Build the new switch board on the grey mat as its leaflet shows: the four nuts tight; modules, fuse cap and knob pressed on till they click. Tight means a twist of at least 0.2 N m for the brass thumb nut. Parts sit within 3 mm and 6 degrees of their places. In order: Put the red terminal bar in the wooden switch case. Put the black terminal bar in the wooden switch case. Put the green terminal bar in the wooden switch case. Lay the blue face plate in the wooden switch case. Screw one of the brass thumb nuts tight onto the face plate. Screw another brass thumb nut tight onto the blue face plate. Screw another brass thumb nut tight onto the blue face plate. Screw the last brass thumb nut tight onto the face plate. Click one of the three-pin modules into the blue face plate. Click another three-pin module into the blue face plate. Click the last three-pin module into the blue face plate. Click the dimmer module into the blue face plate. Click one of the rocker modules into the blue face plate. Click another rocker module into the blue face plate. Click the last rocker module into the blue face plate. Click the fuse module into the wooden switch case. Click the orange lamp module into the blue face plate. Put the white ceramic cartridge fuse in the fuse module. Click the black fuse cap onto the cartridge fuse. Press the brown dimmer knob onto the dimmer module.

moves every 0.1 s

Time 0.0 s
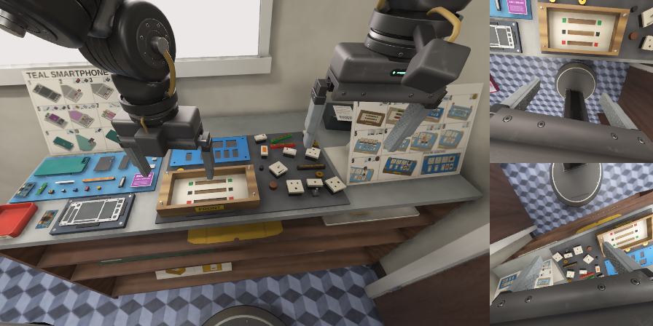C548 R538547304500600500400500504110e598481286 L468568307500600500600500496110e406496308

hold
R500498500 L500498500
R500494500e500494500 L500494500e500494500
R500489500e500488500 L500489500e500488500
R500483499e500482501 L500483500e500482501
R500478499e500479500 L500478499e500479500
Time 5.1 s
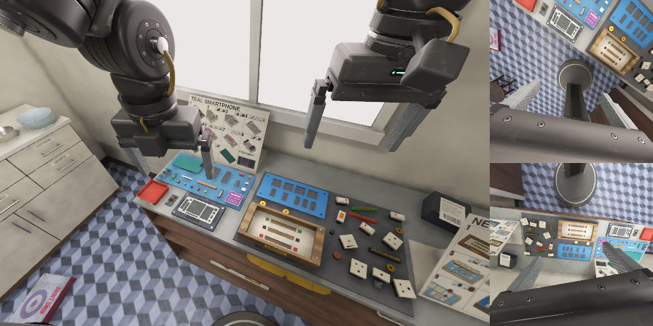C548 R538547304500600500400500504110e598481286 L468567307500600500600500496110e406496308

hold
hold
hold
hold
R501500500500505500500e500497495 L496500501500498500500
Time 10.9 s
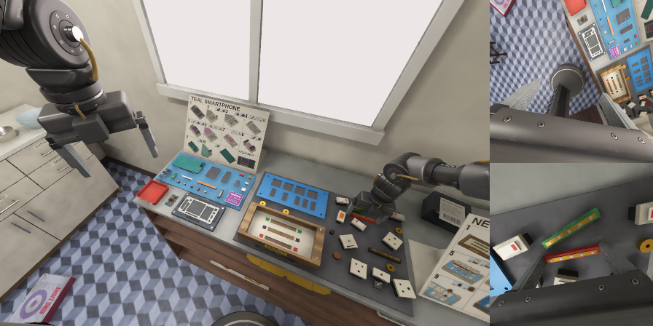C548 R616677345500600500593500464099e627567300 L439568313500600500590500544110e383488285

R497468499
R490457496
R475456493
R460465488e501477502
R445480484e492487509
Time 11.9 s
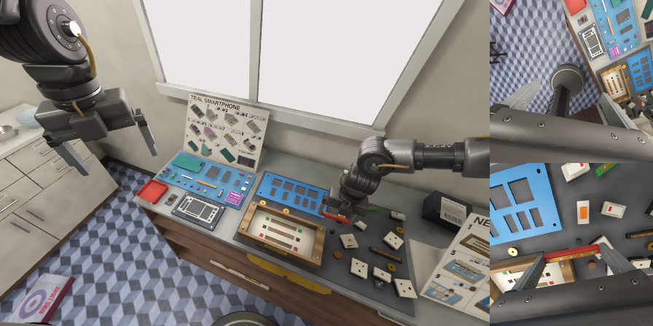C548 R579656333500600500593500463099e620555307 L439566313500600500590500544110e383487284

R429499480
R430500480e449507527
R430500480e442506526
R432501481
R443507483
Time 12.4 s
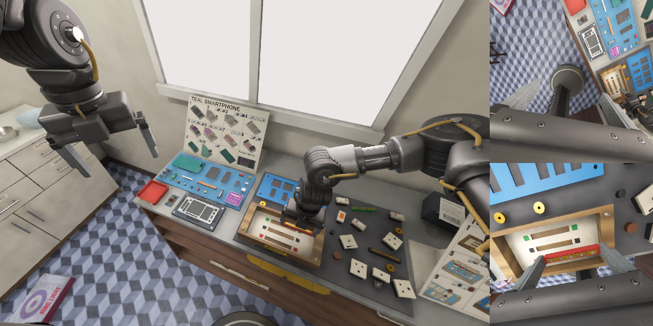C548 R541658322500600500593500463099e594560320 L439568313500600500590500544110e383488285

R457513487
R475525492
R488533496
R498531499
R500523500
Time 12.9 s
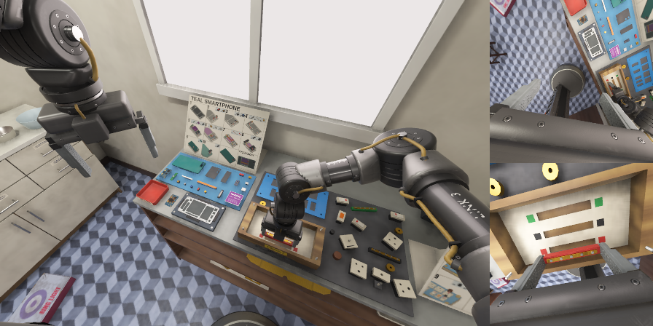C548 R529668318500600500593500463099e581571321 L439568313500600500590500544110e383488285

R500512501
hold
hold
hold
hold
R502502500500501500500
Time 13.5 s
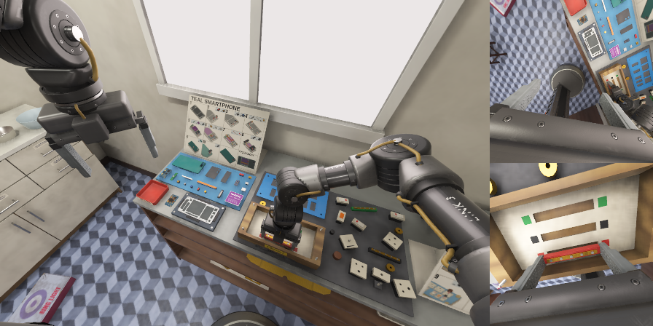C548 R529672319500600500593500463099e581573321 L439568313500600500590500544110e383488285

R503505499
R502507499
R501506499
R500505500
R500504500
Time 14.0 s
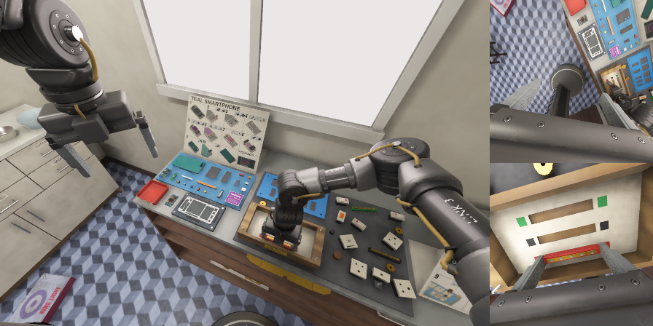C548 R529675318500600500593500462099e582575320 L439568313500600500590500544110e383488285

hold
hold
hold
R501501500500500500514
R501500500500500500510
R500500500
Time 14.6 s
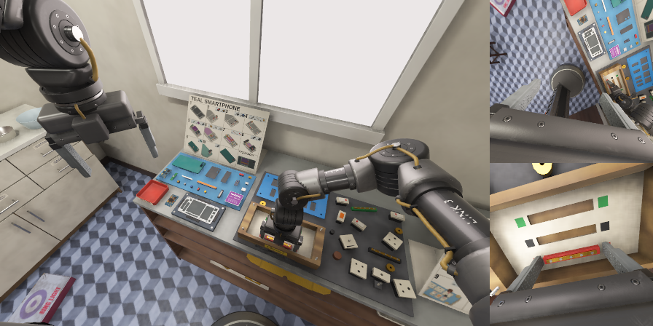C548 R529676318500600500593500462110e582575320 L439568313500600500590500544110e383488285

hold
hold
hold
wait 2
R501493500
R501483500
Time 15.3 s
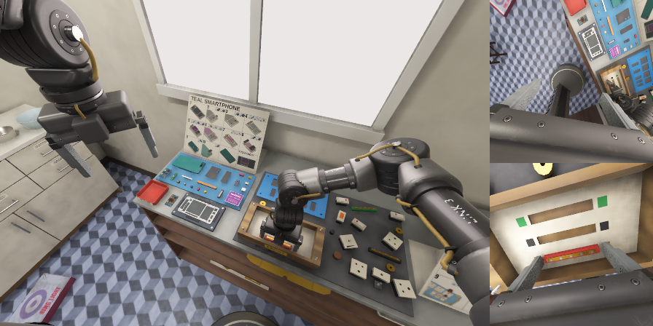C548 R529674318500600500593500462109e582575320 L439568313500600500590500544110e383488285

R505467500e507473505
R512457498
R528459497
R545471494500501500500
R562489493
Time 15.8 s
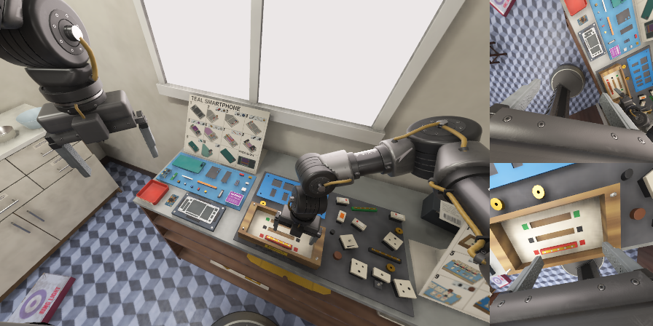C548 R542657317500600501592500462109e594561320 L439568313500600500590500544110e384488285

R572500492499501500500
R576507491499501500500e567495465
R575507491
R574507491
R575506491500501500500
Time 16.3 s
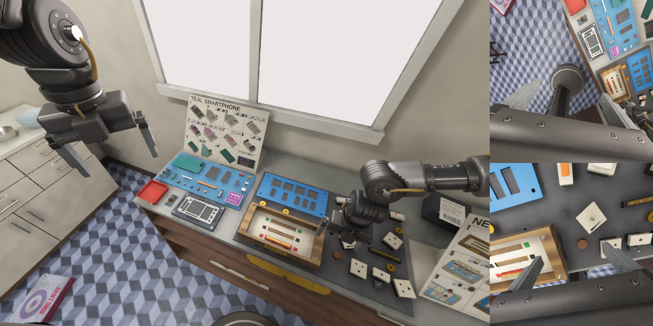C548 R579660314500600500592500461109e626559303 L439567313500600500590500544110e383488285

R575507491
R575507492500501499500
R573507492500501499500e535493452
R567507493
R552509494500501500500
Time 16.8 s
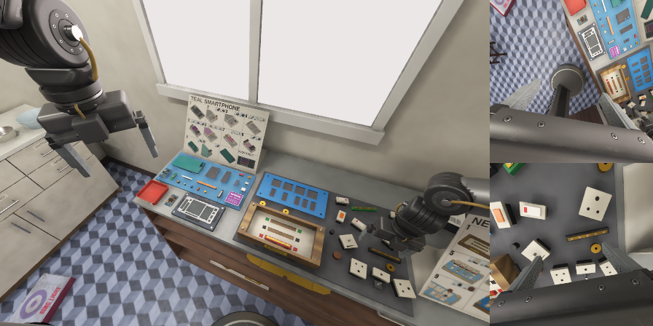C548 R614664310500600500591500459109e647557278 L439567313500600500590500544110e383488285

R536512495
R519516498
R508517500
R501512500
hold
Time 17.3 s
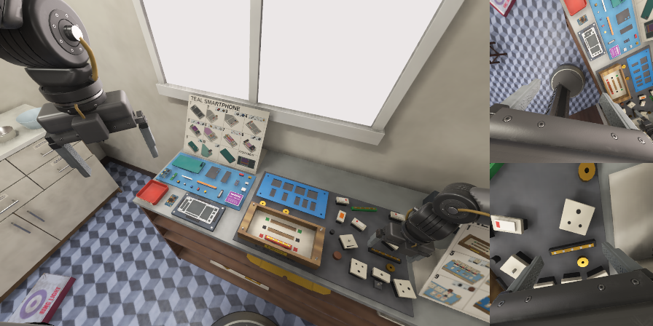C548 R621670309500600500591500459109e649560273 L439567313500600500590500544110e383488285

R499500500
hold
hold
R501504500
R501508499
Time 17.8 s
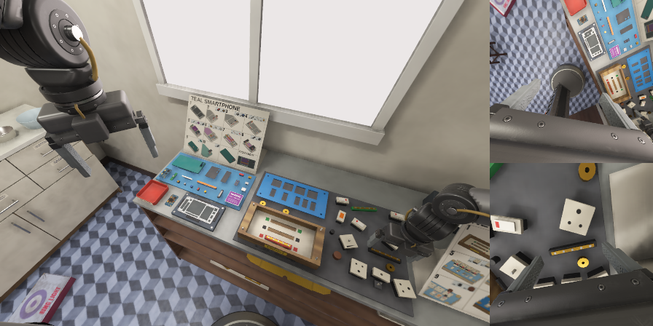C548 R621671310500600500591500459109e649560274 L439567313500600500590500544110e383488285

R501513498
R500515499
R500514499
R500511500
R500506500
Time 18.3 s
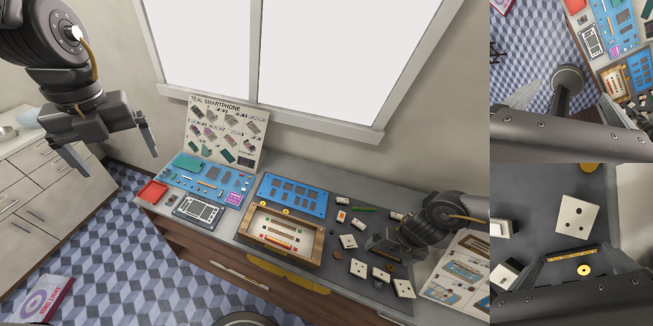C548 R621677309500600500591500459109e648564275 L439567313500600500590500544110e383488285

hold
hold
R500499500500500500482
hold
hold
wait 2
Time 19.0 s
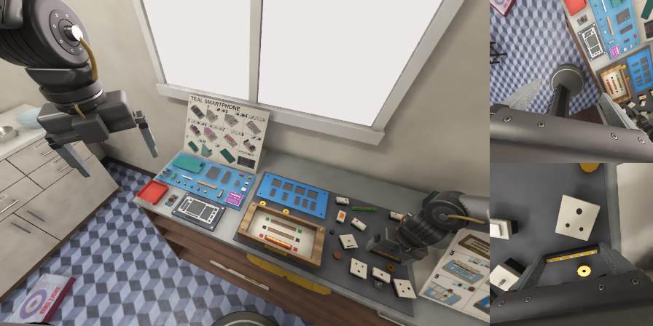C548 R621677309500600500591500459099e648564275 L439567313500600500590500544110e383488285

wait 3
R500493500
R500484500
R499467500
R497455500e508474490
R487451503
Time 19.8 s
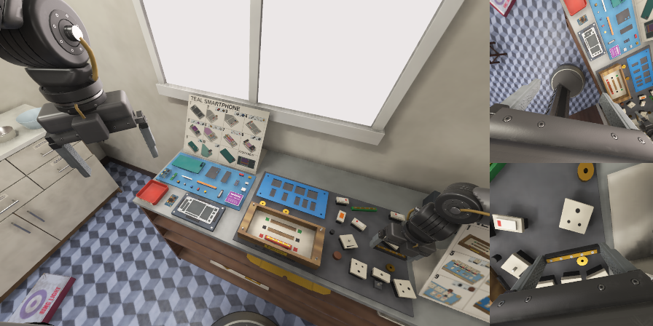C548 R621667309500600500591500459099e650558272 L439567313500600500590500544110e383488285

R474457505
R456473509
R441488513500499500500
R432501515
R430505516500499500500e457508557
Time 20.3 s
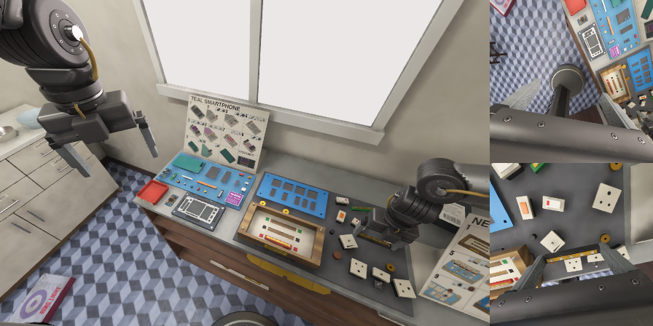C548 R602655313500600500591500459099e642554286 L439567313500600500590500544110e383488285

R429507515e450509557
R429507515500499501500e445509553
R429508514500499501500e444510547
R429507515
R429507515500499500500
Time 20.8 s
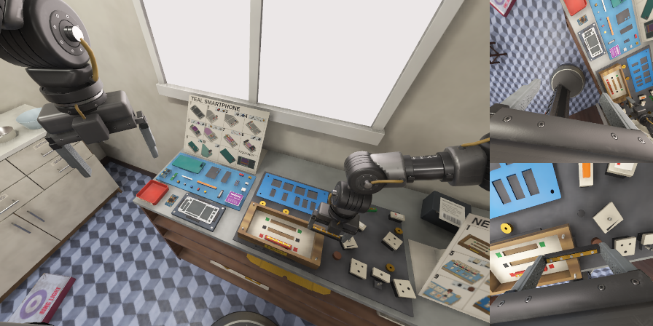C548 R564659321500600500592500460099e615559310 L439568313500600500590500544110e383488285

R431507515500498500500
R435507513
R443508511
R460516508
R478524505e474516504
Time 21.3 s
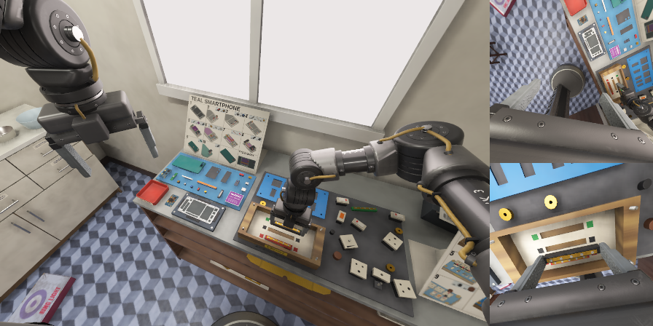C548 R535664326500600499593499462099e588566321 L439568313500600500590500544110e384488285

R492526502
R498520501
R500511500
hold
R500501499
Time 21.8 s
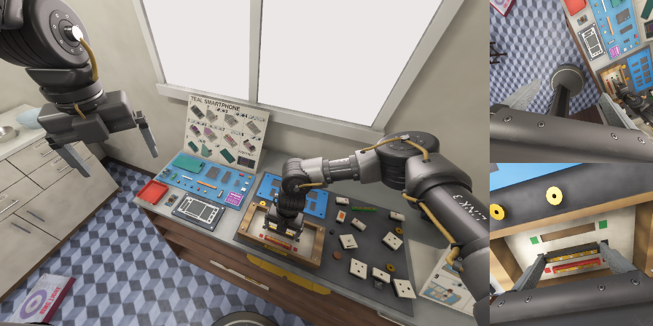C548 R532672327500600500593500462099e583571321 L439567313500600500590500544110e383488285

hold
hold
R501502500
R502505500
R501507500
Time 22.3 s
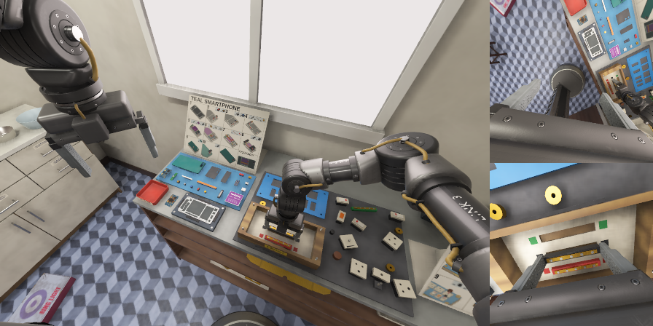C548 R533673327500600500593500462099e584572321 L439568313500600500590500544110e383488285

R500507500
R500505500
R500504500
hold
hold
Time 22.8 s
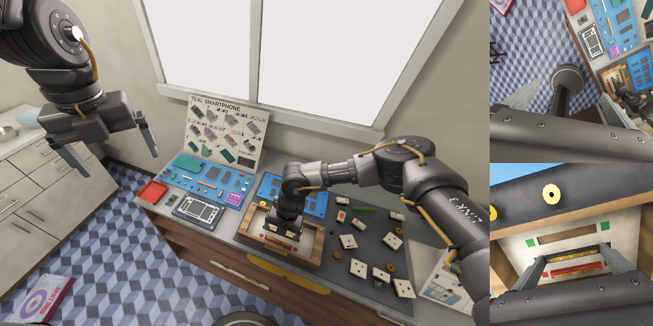C548 R533675327500600500593500462099e583574320 L439568313500600500590500544110e383488285

R500501500500499500514
R500501500500499500510
hold
hold
hold
hold
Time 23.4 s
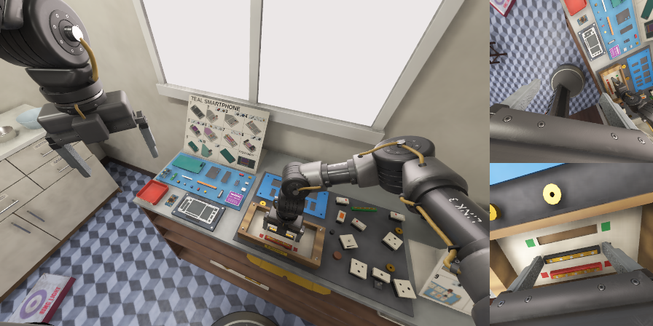C548 R533676327500600500593500463109e583574320 L439568313500600500590500544110e383488285

R500492499
R501482499
R501466501
R504454502
R514451504500499500500
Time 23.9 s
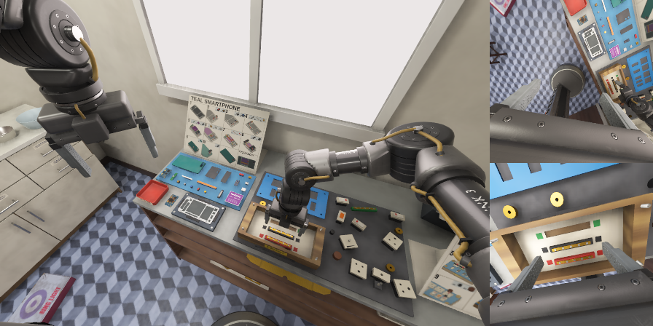C548 R534662327500600500593500463109e586566321 L439568313500600500590500544110e383488285

R528461507500497500496
R546479513500495500500e539476490
R559496517499494500500
R568508520499493500500
R570512520500492500500
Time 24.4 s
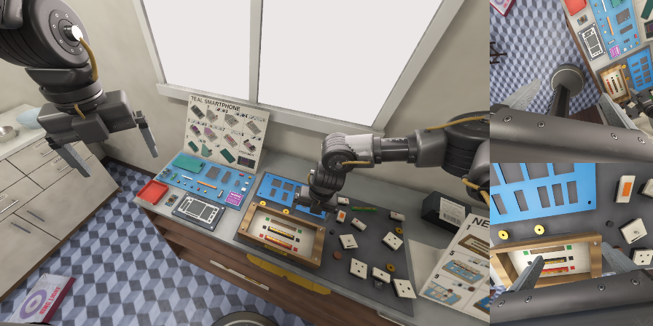C548 R559656335500600500596500472105e605556316 L439567313500600500590500544110e383488285

R570513520500492500500
R570513520500493500500
R570512520500493500500e529498480
R570513520501492500500
R571513521501492500500
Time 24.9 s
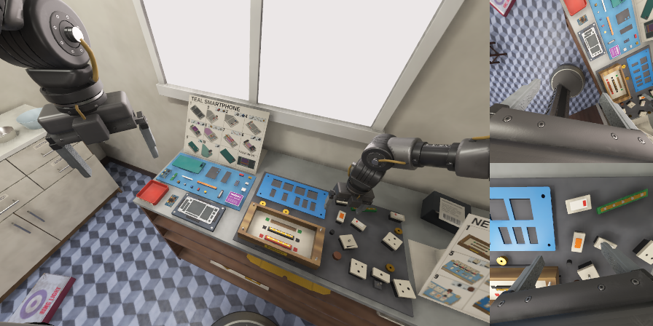C548 R590662344499600500599501484105e622557306 L439568313500600500590500544110e383488285

R570514520500493499500
R564511519500493499500
R555509517501494499500
R540507512501495500500
R526505507
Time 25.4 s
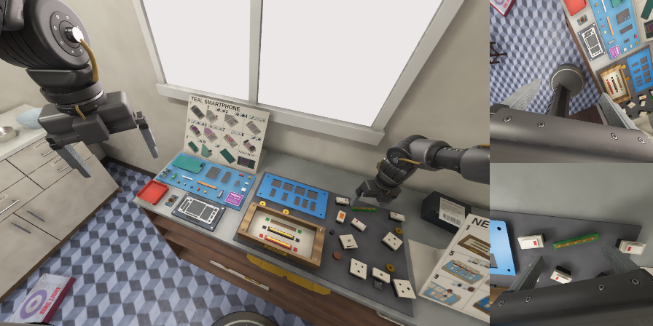C548 R620667353499600500600501495105e625561304 L439568313500600500590500544110e383488285

R512502503e501508499
Re501504500
R500500500
hold
hold
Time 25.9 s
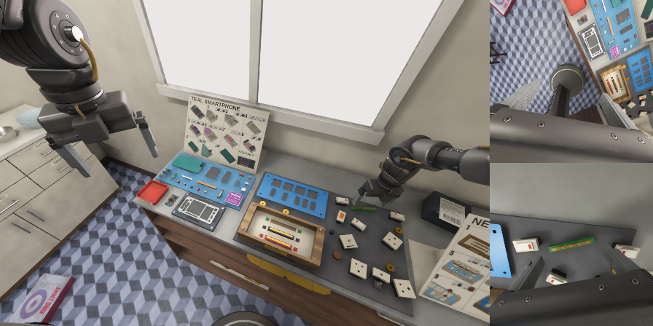C548 R622668354500600500600500495105e625562303 L439568313500600500590500544110e383488285

hold
R500505500500499500500
R500512500
R500519500
R499522500
R499520500
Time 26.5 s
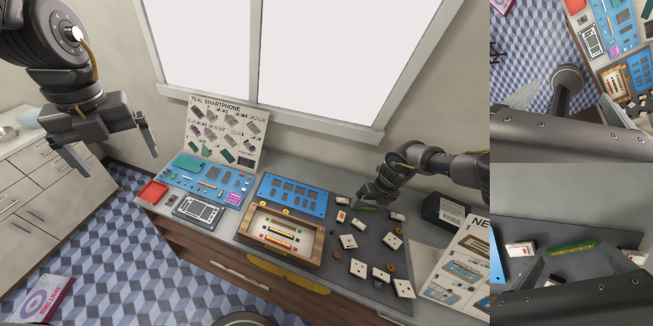C548 R622673354500600500600500496105e622567305 L439568313500600500590500544110e383488285

R500515499
R500507500
hold
R500500500
R500500500500500500486
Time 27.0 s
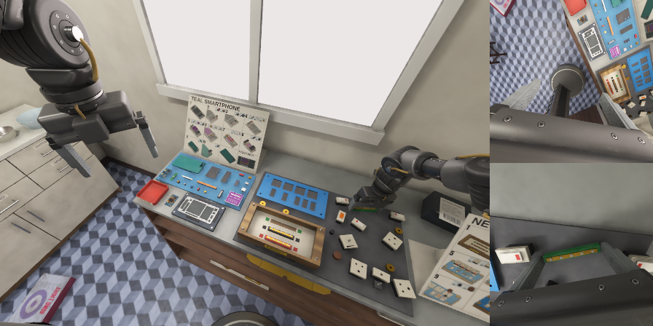C548 R622678354500600500600500496105e621570305 L439568313500600500590500544110e383488285

hold
hold
hold
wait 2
R500492500
R498483499
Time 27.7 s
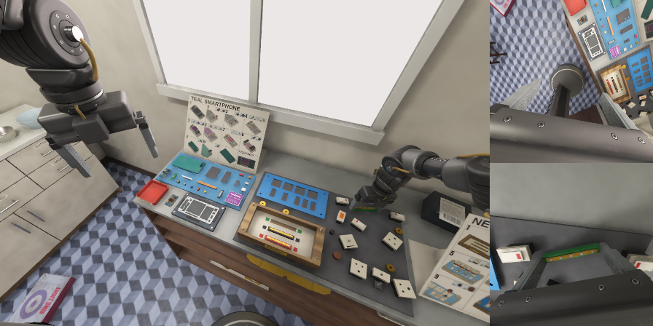C548 R622677354500600500600500496099e621569305 L439568313500600500590500544110e383488285

R489471498500501500500
R476466495500503500500
R457470491500505500500
R441481487499507500500
R430489485499508500500
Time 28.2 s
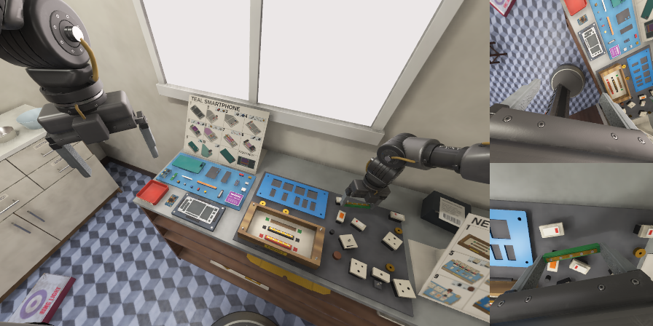C548 R607664351500600501599500490099e625560304 L439568313500600500590500544110e383488285

R426492485499508500500
R425493484500508500500
R425493484500508500500e472502519
R425493484500508501500e464502523
R426493484499508501500
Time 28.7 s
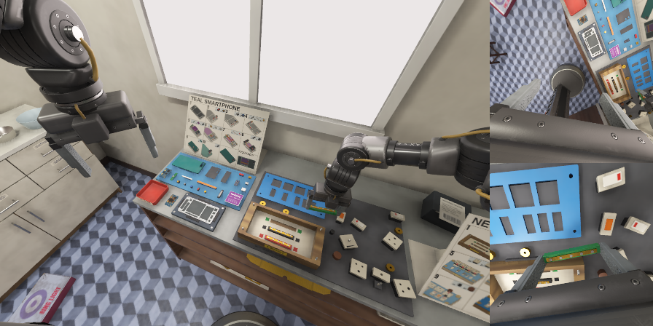C548 R567660342500600500597500475099e613561312 L439568313500600500590500544110e383488285

R426493484499509500500
R429495484500509500500
R439500487500507500500
R452508490500505500500
R470521494
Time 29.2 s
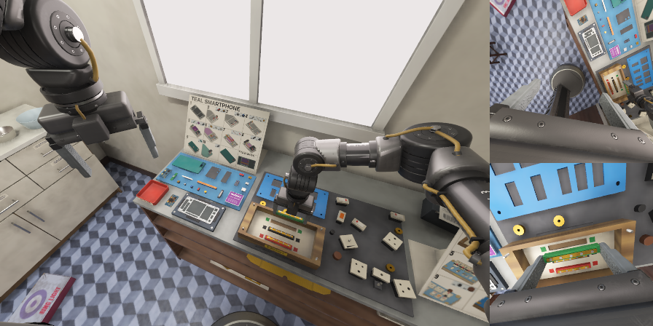C548 R538661335501600500593499464099e591565320 L439568313500600500590500544110e384488285

R486532496500502501500
R497532499
R501524500e496514498
R501513500
hold
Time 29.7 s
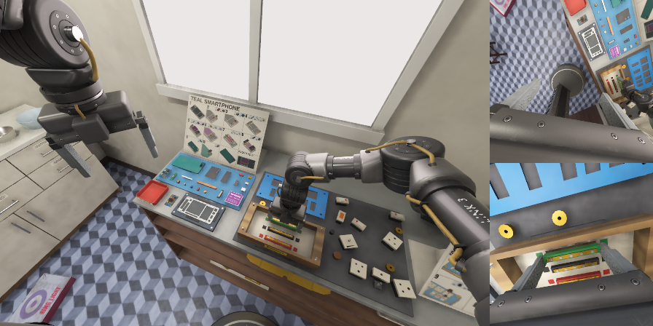C548 R536672334500600500593500462099e586573320 L439568313500600500590500544110e383488285

hold
hold
hold
R500503501
R500505501
R500507500
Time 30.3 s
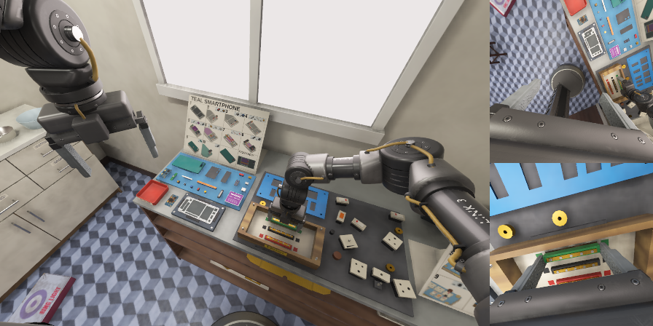C548 R536673335500600500593500462099e586574320 L439568313500600500590500544110e383488285

R500506500
R500505500
R500504500
hold
hold
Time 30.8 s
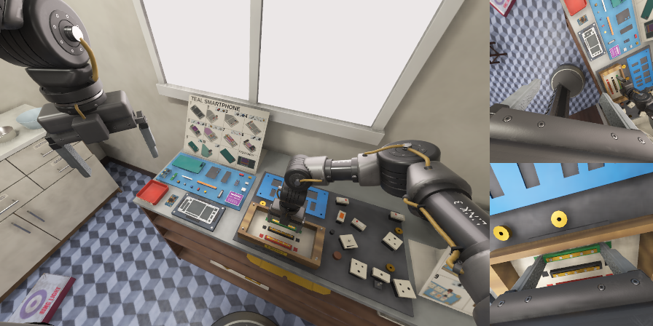C548 R536676335500600500593500462099e586575319 L439568313500600500590500544110e383488285

hold
R500501500500500499514
R500500500500500499510
hold
hold
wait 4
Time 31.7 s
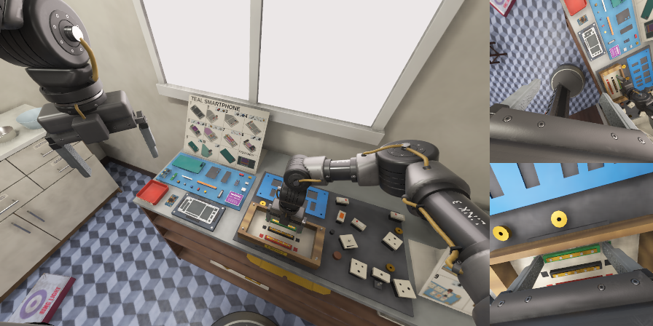C548 R536676335500600500593500462109e585575319 L439568313500600500590500544110e383488285

R500494500
R500486500
R501472502
R503463506500500500460
R507464516500500500460
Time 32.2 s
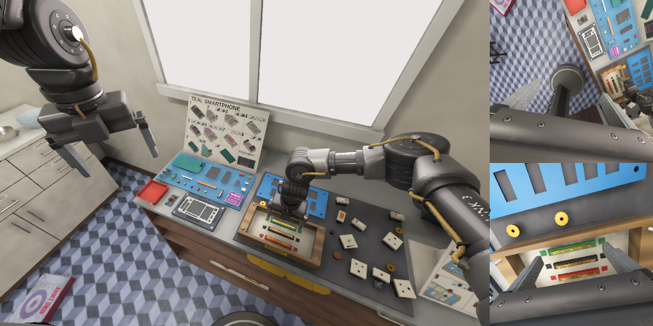C548 R536666336500600501593500462109e587569320 L439568313500600500590500544110e383488285

R511475527499500500460
R516492541499500500460
R520507552500500500460
R523517557500500500460
R523520559
